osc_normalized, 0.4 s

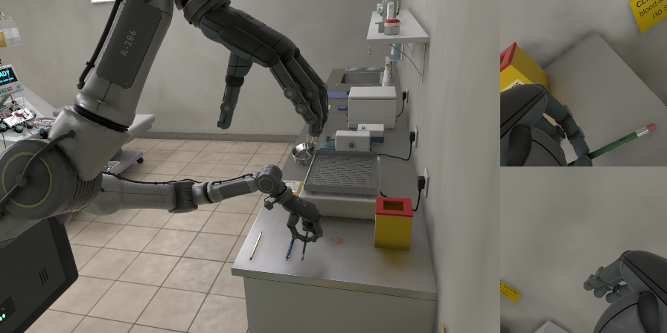R 709 22 1567, 0 0 -100, 100 0 0, 114, tips 18 -13 147, 25 124 148, 5 125 149, -15 125 145, -33 123 122. L 656 621 960, 1 1 -100, -100 -6 -1, 0, tips 21 -46 128, 23 -64 130, 8 -54 75, -12 -51 67, -26 -49 61. Camera 854 -537 1747, -28 87 -40, 96 27 -7

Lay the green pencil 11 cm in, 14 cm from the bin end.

[0.001, -0.002, 0.000, 0.000, 0.000, 0.000, -1.00, 0.000, 0.000, 0.000, 0.000, 0.000, 0.000, 0.000, 0.000, 0.000, 0.000, 0.000, 0.000, 0.000, 0.000, 0.000, -0.497, 0.092, -0.062, 0.002, -0.001, 0.018, 1.00, 0.000, 0.000, 0.000, 0.005, 0.005, -0.010, 0.000, 0.000, 0.000, 0.000, 0.000, 0.000, -0.004, -0.008, -0.008]
